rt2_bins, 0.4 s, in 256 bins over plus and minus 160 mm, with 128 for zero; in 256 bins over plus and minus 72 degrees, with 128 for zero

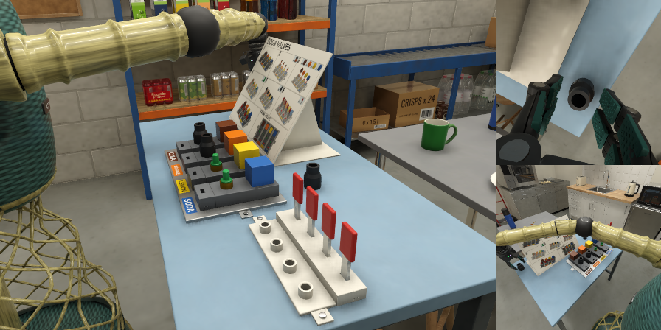R 843 291 65, 5 -15 -99, -20 97 -16, 52. Base. Camera 445 -998 405, 23 88 -42, 96 -27 -4

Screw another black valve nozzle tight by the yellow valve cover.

0 128 127 120 128 128 128 136 128 128 128
